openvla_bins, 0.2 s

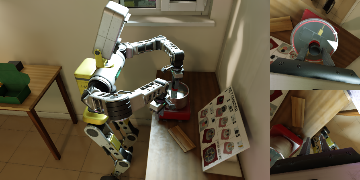R 131 138 1043, 6 76 65, -66 52 -55, 30. L 254 -35 1237, 5 76 65, -11 -64 76, 46. Base. Camera 1012, -6 -76 -65

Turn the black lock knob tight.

128 128 128 128 128 128 70 128 128 128 124 65 74 107 128 128 128
